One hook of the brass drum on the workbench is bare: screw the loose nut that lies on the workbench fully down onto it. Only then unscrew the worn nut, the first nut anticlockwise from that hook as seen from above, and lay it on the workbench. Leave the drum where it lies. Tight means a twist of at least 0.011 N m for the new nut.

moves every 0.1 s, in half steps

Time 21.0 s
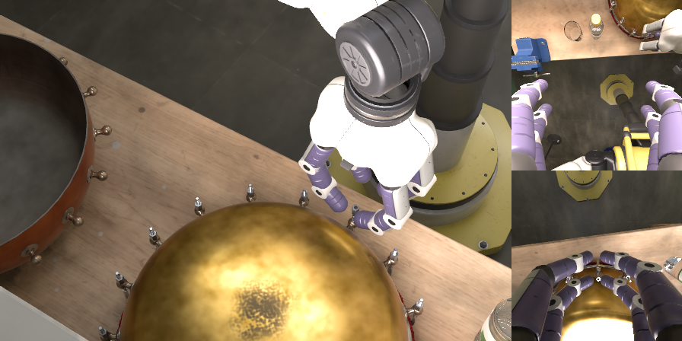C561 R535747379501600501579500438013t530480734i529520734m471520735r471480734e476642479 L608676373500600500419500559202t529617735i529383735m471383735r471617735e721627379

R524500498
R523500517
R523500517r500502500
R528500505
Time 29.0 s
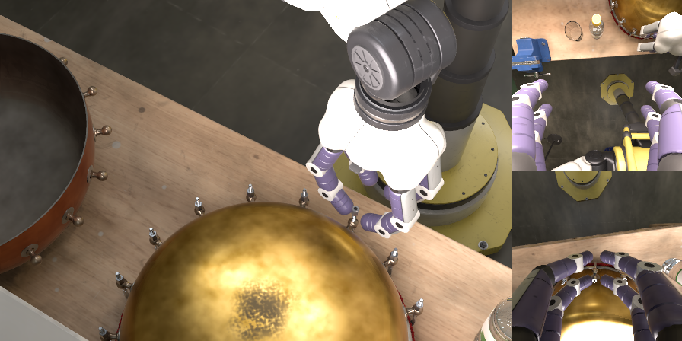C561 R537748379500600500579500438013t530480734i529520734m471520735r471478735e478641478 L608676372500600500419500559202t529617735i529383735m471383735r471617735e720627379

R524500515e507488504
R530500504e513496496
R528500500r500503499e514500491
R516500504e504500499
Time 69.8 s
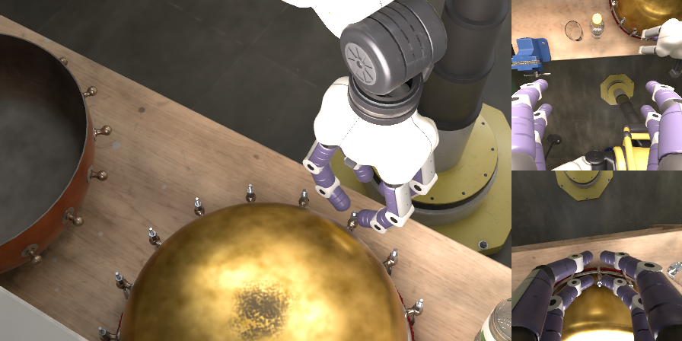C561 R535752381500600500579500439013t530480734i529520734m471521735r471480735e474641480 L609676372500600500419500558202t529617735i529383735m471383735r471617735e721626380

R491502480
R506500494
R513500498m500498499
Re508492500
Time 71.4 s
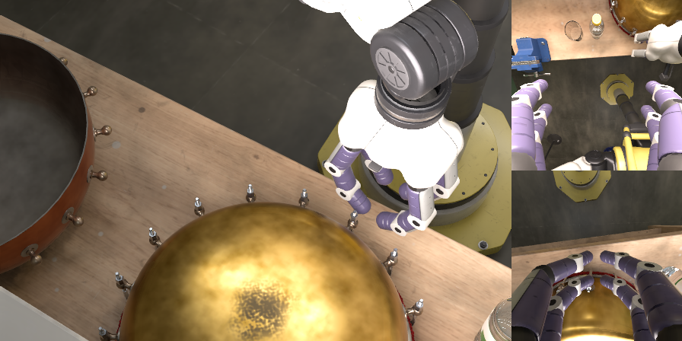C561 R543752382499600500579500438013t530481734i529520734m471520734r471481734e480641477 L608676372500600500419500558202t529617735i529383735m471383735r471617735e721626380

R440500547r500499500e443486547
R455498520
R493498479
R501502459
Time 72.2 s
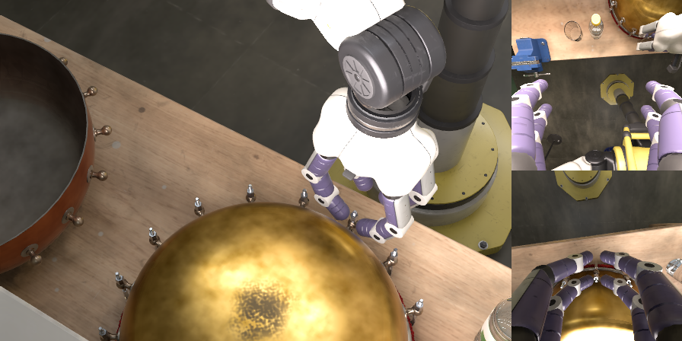C561 R536752378501600500579500438013t530480734i529520734m471520734r471479735e477643478 L608676372500600500419500559202t529617735i529383735m471383735r471617735e720627379

R523502517e506486506
R523500517r500503500e507488504
R527498504e513496496
R530500498e515500493
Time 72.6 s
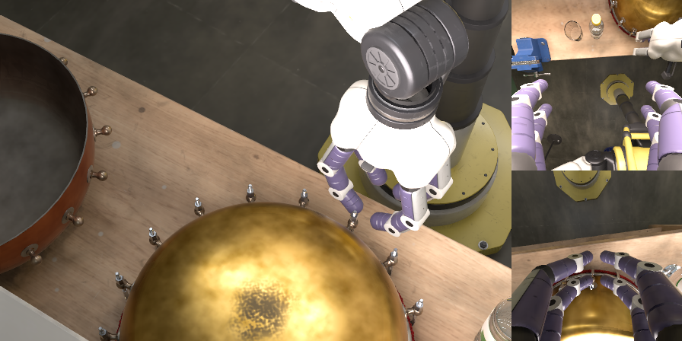C561 R542752381500600500579500438013t530480734i529520734m471520734r471479735e479641478 L608676373500600500419500558202t529617735i529383735m471383735r471617735e721627379

R516500504r500503499e507498499
R473500530e471490524
R440500547r500500499e441486546
R455500520r500499500
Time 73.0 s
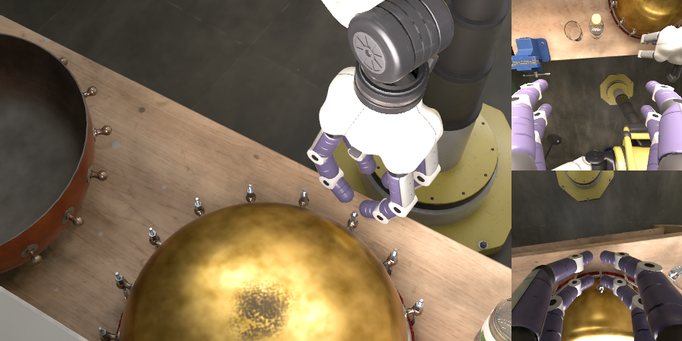C561 R535752387499600499579500438013t530480734i529520734m471520734r471481734e475639482 L608676373500600500419500558202t529617735i529383735m471383735r471617735e721627379

R490500479
R502502460
R488502463
R493500473e517508483
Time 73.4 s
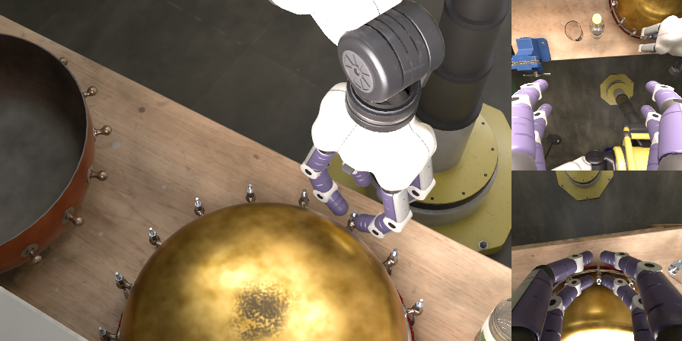C561 R534752380500600500579500439013t530480734i529520734m471521735r471480734e475643479 L608676372500600500419500558202t529617735i529383735m471383735r471617735e721627380

R513500481e521500487
R524502498
R523502517
R524500515
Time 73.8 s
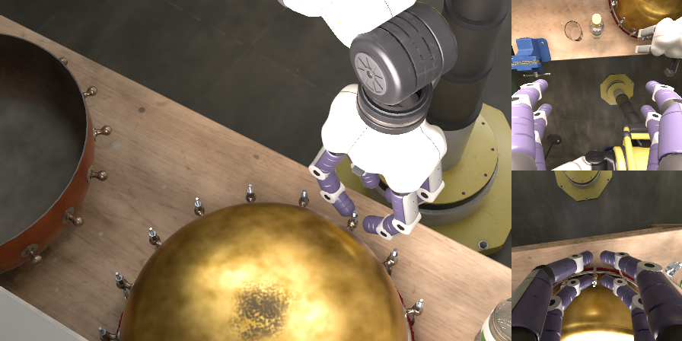C561 R538753380500600500579500438013t530480734i529520734m471520735r471478735e477642478 L608676372500600500419500558202t529617735i529383735m471383735r471617735e721627379

R528498505r500503499
R528500500r500503499
R516500504r500504499
R473500530e473488524
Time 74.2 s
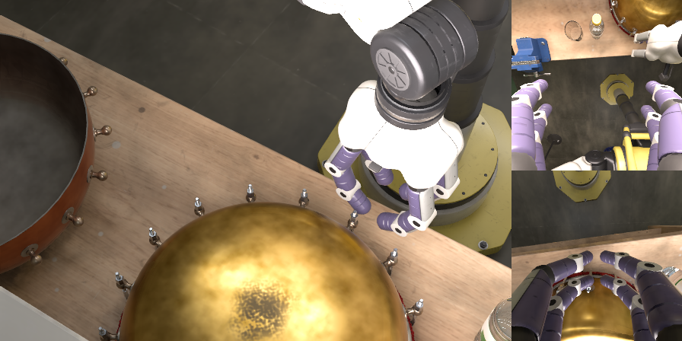C561 R543753382499600500579500438013t530481734i529520734m471520735r471481734e480642477 L608676372500600500419500558202t529617735i529383735m471383735r471617735e721627379

R438500546r500500501e445482547
R454500519r500499500e462496527
R493500479e503514489
R502502460e518520473
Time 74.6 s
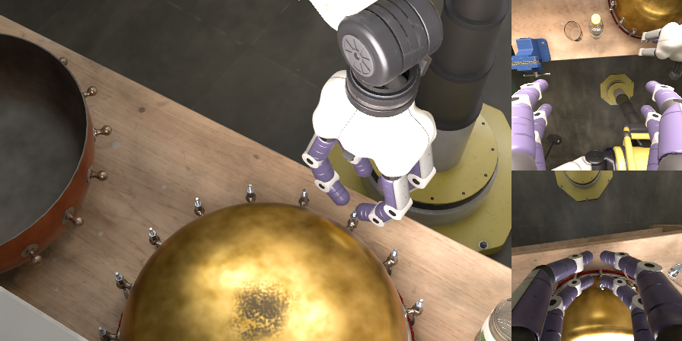C561 R536752383501600499579499439013t530481734i529520734m471520735r471481734e473640482 L608676372500600500419500559202t529617735i529383735m471383735r471617735e721627379

R488502463e515516479
R494502475e514510483
R513500481e517504486
R524500498e513494496
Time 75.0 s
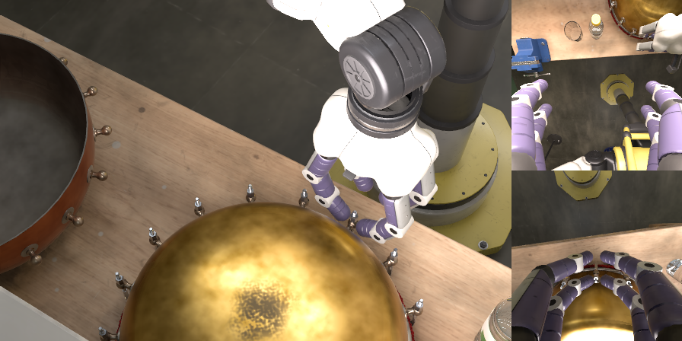C561 R536752378501600500579500438013t530480734i529520734m471520735r471479735e477643477 L608676372500600500419500559202t529617735i529383735m471383735r471617735e721626379

R521502515e506488506
R526500517
R528500505
R528500500
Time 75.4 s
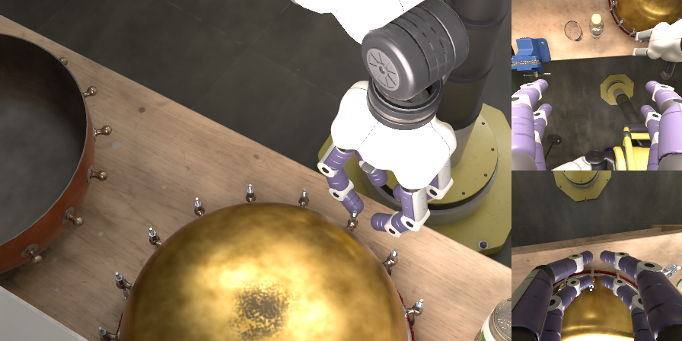C561 R542753381500600500579500438013t530480734i529520734m471520735r471479735e479642477 L608676372500600500419500558202t529617735i529383735m471383735r471617735e721627379

R516500504r500503500
R473498530r500502500e472490526
R440500547e443484547
R454500519r500499500e461498526
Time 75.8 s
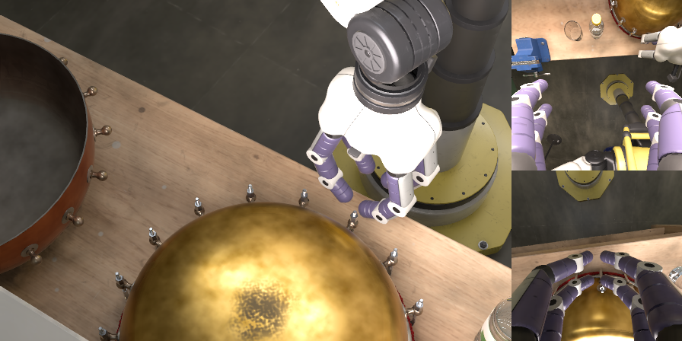C561 R535753387499600499579500438013t530480734i529520734m471520735r471481735e474639482 L608676373500600500419500559202t529617735i529383735m471383735r471617735e721627379

R491500477e503514489
R502502460e520520474
R488502463e515516479
R494502475e514510483
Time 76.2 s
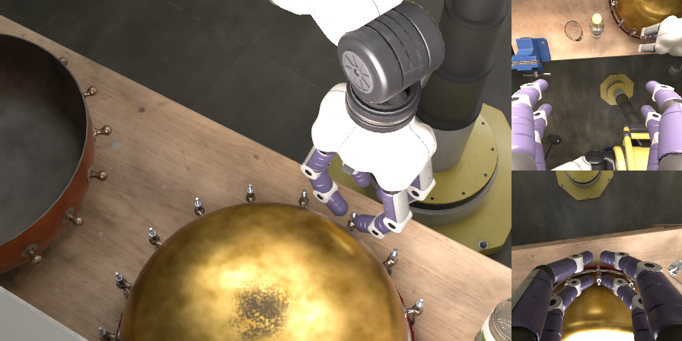C561 R534753380500600500579500439013t530480734i529520734m471521735r471480735e475642479 L608676372500600500419500558202t529617735i529383735m471383735r471617735e721627380

R513502481e517504486
R524502498e513496496
R521500515e506488506
R524500515e507490504
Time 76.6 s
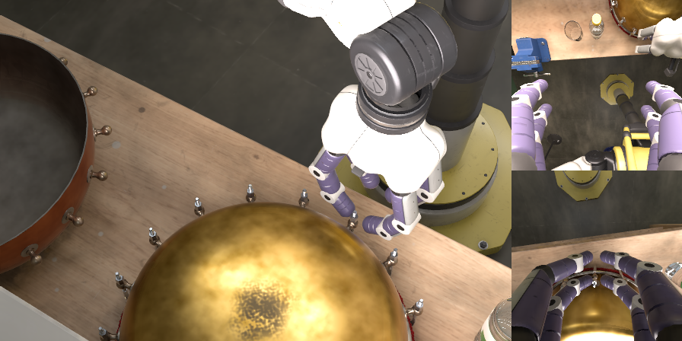C561 R538753380500600500579500438013t530480734i529520734m471520735r471478735e478642478 L608676372500600500419500558202t529617735i529383735m471383735r471617735e721627379

R528498505r500503499e513494496
R528500500r500503499e514500491
R516500504e504498499
R473500530r500503499e471492524
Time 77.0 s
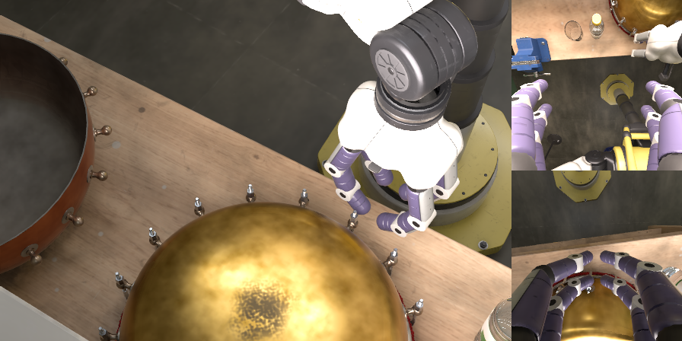C561 R543753382499600500579500438013t530481734i529520734m471520735r471481734e480641477 L608676372500600500419500558202t529617735i529383735m471383735r471617735e721627379

R440500547r500501500e443486547
R455500520r500499500e462498524
R491500477e501514487
R502502460e518520473
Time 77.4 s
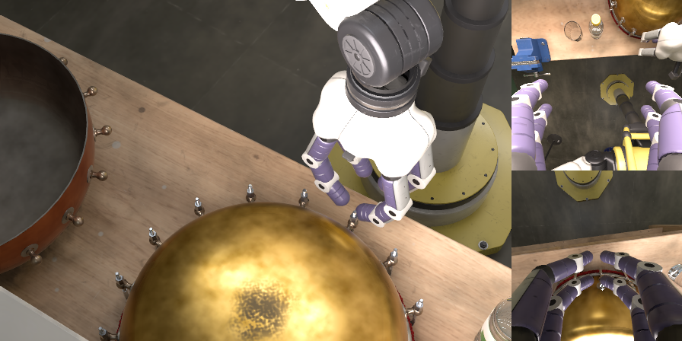C561 R536753383501600499579499439013t530480734i529520734m471520735r471480734e473641482 L608676373500600500419500559202t529617735i529383735m471383735r471617735e721626379

R487502465e514516480
R491502483e510506490
R506500491
R513502498m500498499
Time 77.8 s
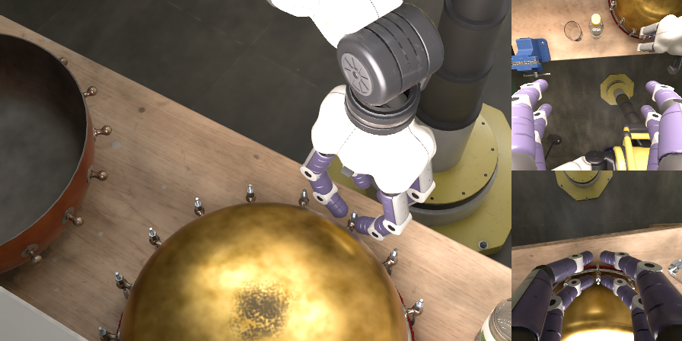C561 R535753380500600500579500438013t530480734i529520734m471521735r471480734e476643478 L608676373500600500419500559202t529617735i529383735m471383735r471617735e721627379

hold
R500500500m500499500
hold
hold
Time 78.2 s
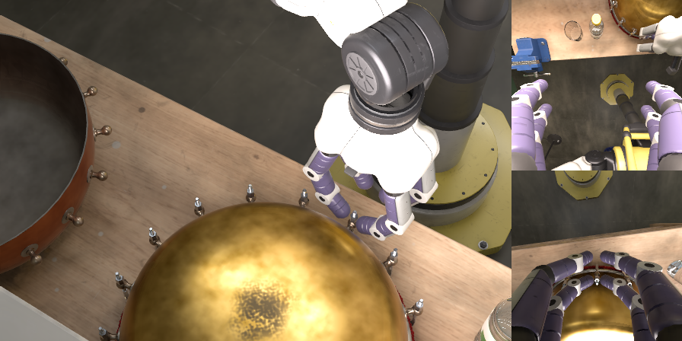C561 R536753380500600500579500438013t530480734i529520734m471520734r471480734e476643478 L608676372500600500419500558202t529617735i529383735m471383735r471617735e721627379

R503500491
R506500489
R510500501
R516500515
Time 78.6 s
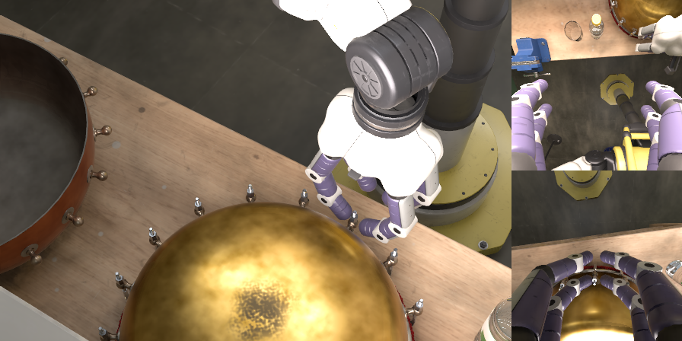C561 R537753379500600500579500438013t530480734i529520734m471519735r471478735e477643477 L608676372500600500419500559202t529617735i529383735m471383735r471617735e721627379

R524500515r500503500
R531500505e516492496
R528500500r500503500e518494493
R514500503r500503499e507496499
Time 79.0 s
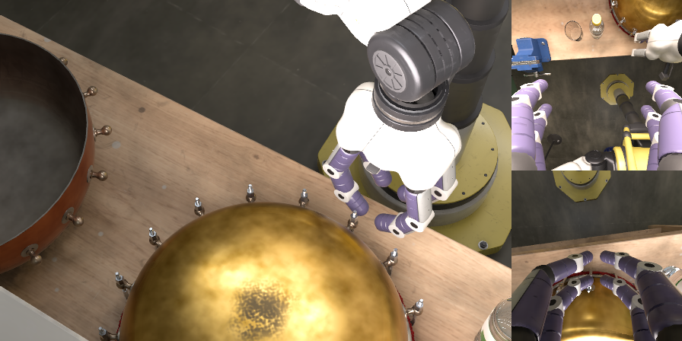C561 R543753381500600500579500438013t530480734i529520734m471519735r471480735e480641477 L608676372500600500419500558202t529617735i529383735m471383735r471617735e721626379

R472500529e471492524
R440500547r500500499e441488546
R454498522r500499500e459498527
R493498479e503512489
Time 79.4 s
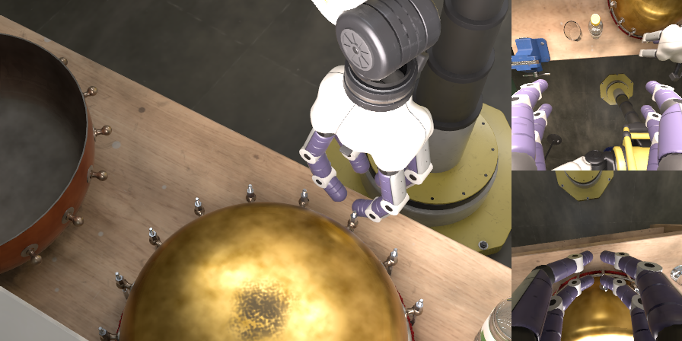C561 R535753386501600498579499438013t530480734i529520734m471519735r471481734e473640483 L608676373500600500419500559202t529617735i529383735m471383735r471617735e721627379

R502502460e520518474
R487502462m500501500e515516479
R493502473e514512483
R513500481e517506486
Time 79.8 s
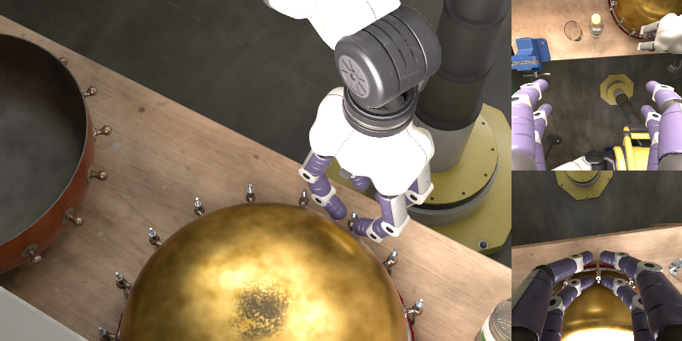C561 R535753379501600500579500438013t530480734i529520734m471521735r471481734e476643478 L608676373500600500419500559202t529617735i529383735m471383735r471617735e721627379

R524502501m500499500e513496496
R521502515e506488506
R524500515e507488504
R528500505
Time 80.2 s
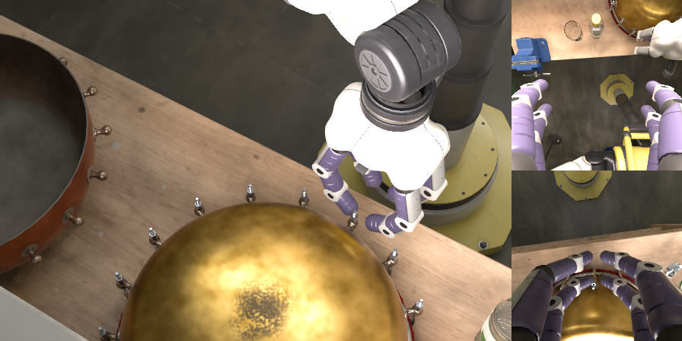C561 R540753381500600500579500438013t530480734i529520734m471520735r471478735e478642478 L608676373500600500419500558202t529617735i529383735m471383735r471617735e721627379

R528500500r500503499
R516500504
R475498529e471490524
R440500547e443484547
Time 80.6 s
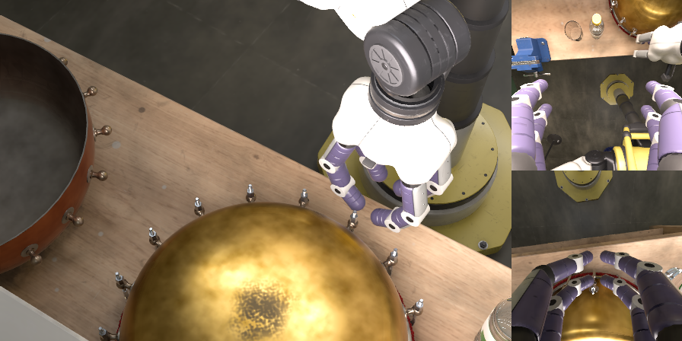C561 R539753384499600500579501438013t530481734i529520734m471520735r471481734e478641478 L609676372500600500419500558202t529617735i529383735m471383735r471617735e721627379

R452498520r500499500
R490500479
R502502460
R488502463
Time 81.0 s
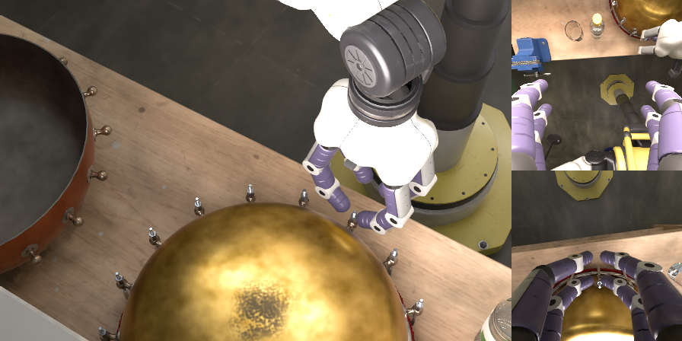C561 R535753381500600500579500439013t530480734i529520734m471521735r471480734e474642480 L609676372500600500419500558202t529617735i529383735m471383735r471617735e721627380

R494502475e517510483
R513502481m500498499e521502484
R524502498e516494496
R520500514e506488506
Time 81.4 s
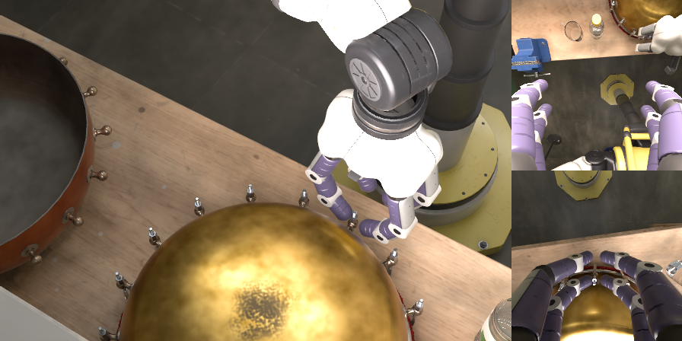C561 R537753379500600501579500438013t530480734i529520734m471520734r471478735e477643477 L608676372500600500419500559202t529617735i529383735m471383735r471617735e720627379

R524500515e507490504
R530498504r500503500e513494496
R530500498e514500491
R516500504e506498497
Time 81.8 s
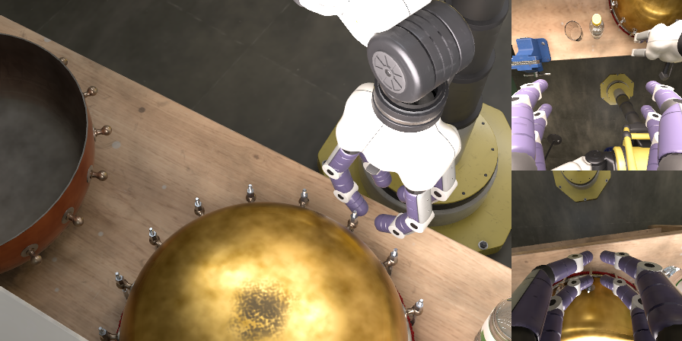C561 R543753380500600500579500438013t530480734i529520734m471520734r471480735e480642477 L608676372500600500419500558202t529617735i529383735m471383735r471617735e721627379

R473500530r500502499e471490524
R438500546e441486546
R454498519r500499500e461498526
R491500480e501514490
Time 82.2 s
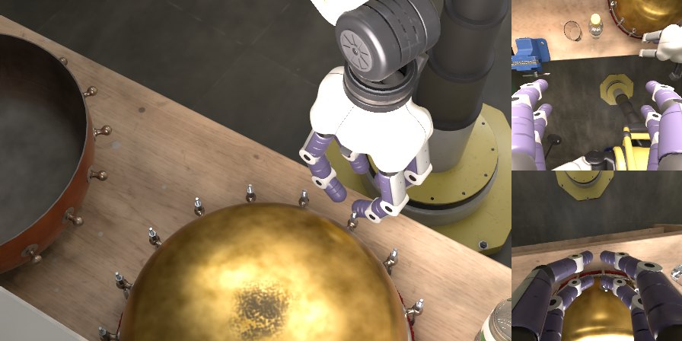C561 R535753386501600499579499438013t530480734i529520734m471519734r471481734e473640483 L608676373500600500419500559202t529617735i529383735m471383735r471617735e721627379

R502502460e520520474
R488502463e515516479
R493502473e514510483
R513502481
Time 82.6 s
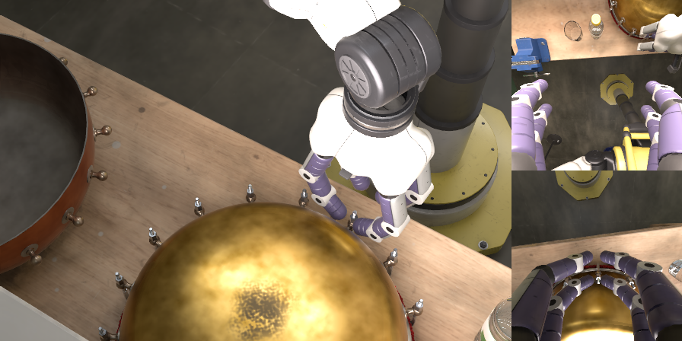C561 R535753379501600500579500438013t530480734i529520734m471520735r471480734e476643478 L608676373500600500419500559202t529617735i529383735m471383735r471617735e721627379

R523502500
R521500515
R524498515
R530498504r500503499
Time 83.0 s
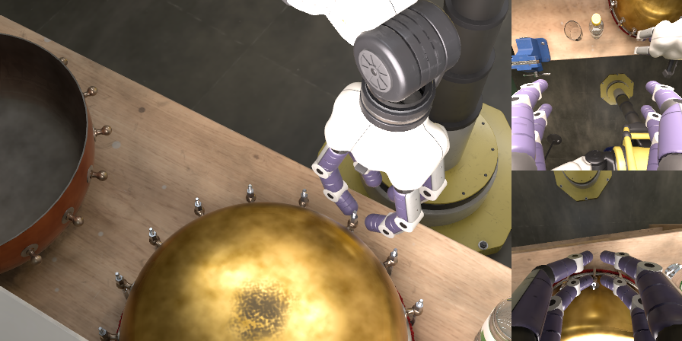C561 R540753381500600500579500438013t530480734i529520734m471520734r471478735e477642478 L608676373500600500419500558202t529617735i529383735m471383735r471617735e721627379

R530502498e518496493
R516502504r500503499
R473500530
R438498549r500501500e441486546
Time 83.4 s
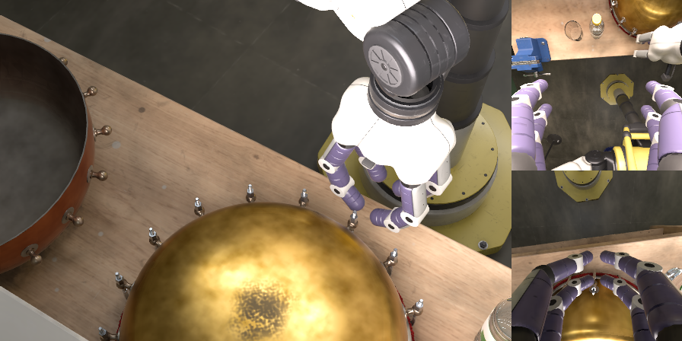C561 R539754384499600500579501438013t530481734i529520734m471520734r471481734e478641478 L609676372500600500419500558202t529617735i529383735m471383735r471617735e721627379

R454498519r500499500e464496526
R491500477e504512490
R502504460e521520473
R488502463e515516479
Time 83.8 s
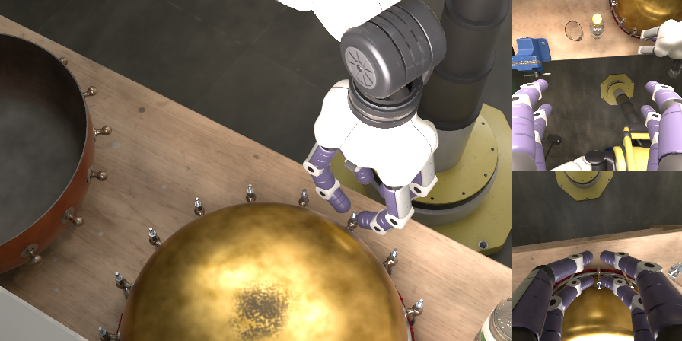C561 R535754381500600500579500439013t530480734i529520734m471521735r471480734e475642480 L609676372500600500419500558202t529617735i529383735m471383735r471617735e721627380

R493500473e514510483
R513500481
R523502500m500499500
R521502515
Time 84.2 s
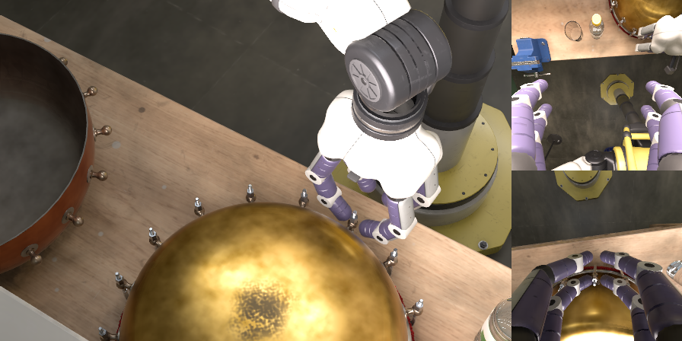C561 R537754379500600501579500438013t530480734i529520734m471520735r471478735e477644477 L608676372500600500419500559202t529617735i529383735m471383735r471617735e720627379

R524500515
R530498504r500503499
R530500498
R516500504r500504499e508494500
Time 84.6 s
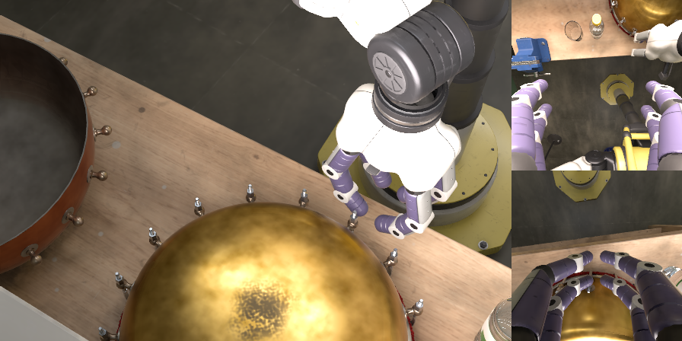C561 R543754380500600500579500438013t530480734i529520734m471520735r471480734e479642477 L608676372500600500419500558202t529617735i529383735m471383735r471617735e721627379

R473500530e473486527
R438500549r500501500e443484547
R452498520r500499501e459496527
R491500477e501514487
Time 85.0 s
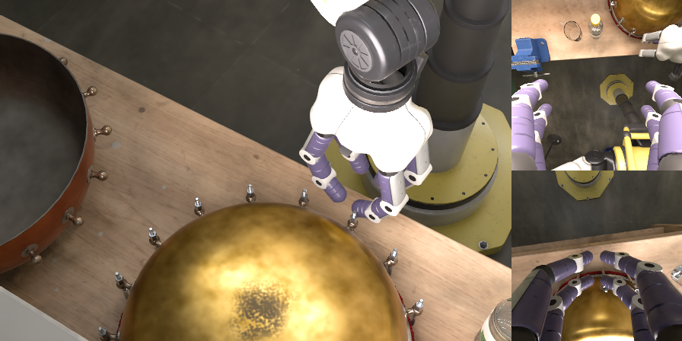C561 R535753386501600498579499438013t530480734i529520734m471519735r471481735e472640483 L608676373500600500419500559202t529617735i529383735m471383735r471617735e721627379

R502502460e519520472
R488502463e514516480
R490500482e510508490
R504500493e508500494
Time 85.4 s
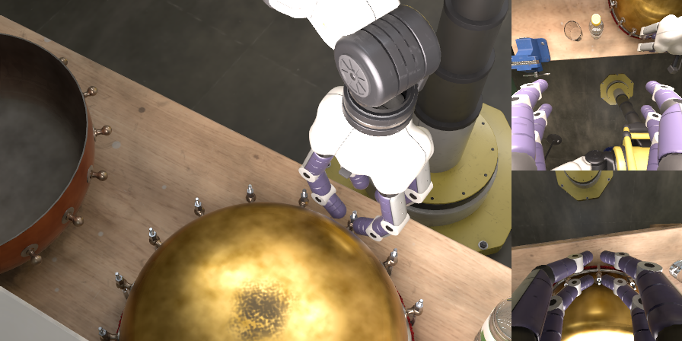C561 R534754380501600500579500438013t530480734i529520734m471521735r471480735e475643478 L608676373500600500419500559202t529617735i529383735m471383735r471617735e721627379

R511500497m500498499
hold
R501502501
hold
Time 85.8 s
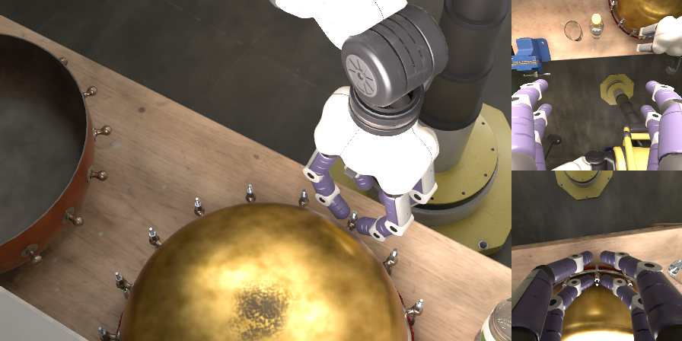C561 R536754380500600500579500438013t530480734i529520734m471520734r471480735e476643478 L608676372500600500419500558202t529617735i529383735m471383735r471617735e721627379

hold
hold
R503500491
R507500487
R511500500
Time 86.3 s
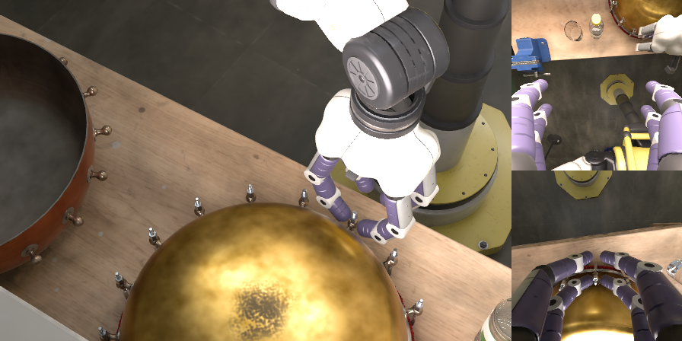C561 R536754378500600500579500438013t530480734i529520734m471520734r471479735e477644477 L608676373500600500419500559202t529617735i529383735m471383735r471617735e721627379

R516500515r500501499
R524500515r500503498
R530498504e517492497
R530500498r500503499
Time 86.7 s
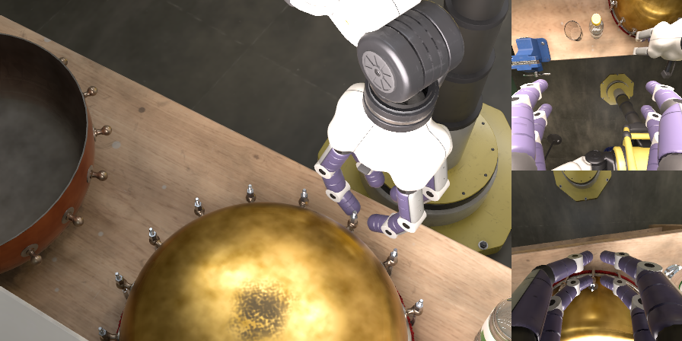C561 R541754381500600500579500438013t530480734i529520734m471520734r471478735e479642477 L608676373500600500419500559202t529617735i529383735m471383735r471617735e721627379

R516500504r500504499
R473498530
R438498546r500501500e441486546
R452498520r500499500e462494527
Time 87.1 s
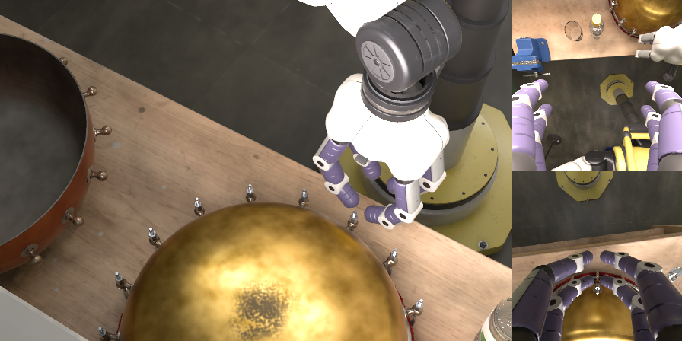C561 R537754386499600499579500438013t530481734i529520734m471520734r471481734e474640481 L608676372500600500419500558202t529617735i529383735m471383735r471617735e721627379

R493500479e504512490
R502502460e520518474
R488502463m500502501e514514480
R490500482
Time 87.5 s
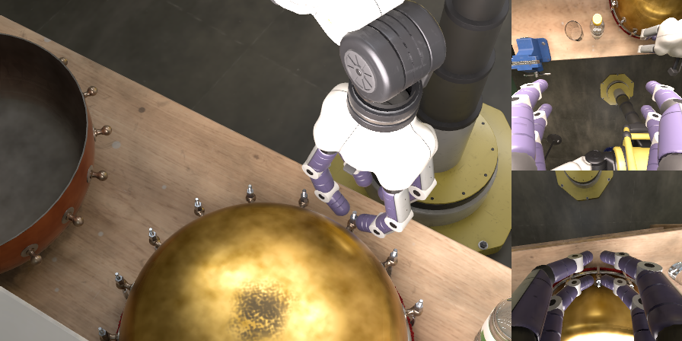C561 R535753380500600500579500439013t530480734i529520734m471521735r471481734e475643479 L609676372500600500419500558202t529617735i529383735m471383735r471617735e721627379

R504502493m500499500
R511500497
hold
R500500500
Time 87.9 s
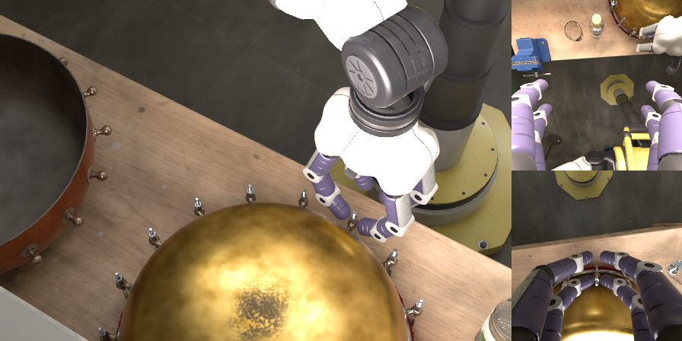C561 R536753379500600500579500438013t530480734i529520734m471521735r471480734e476643478 L608676372500600500419500559202t529617735i529383735m471383735r471617735e721627379

hold
hold
hold
R499500504500486500500t500499500i500501500m500500499r500499500
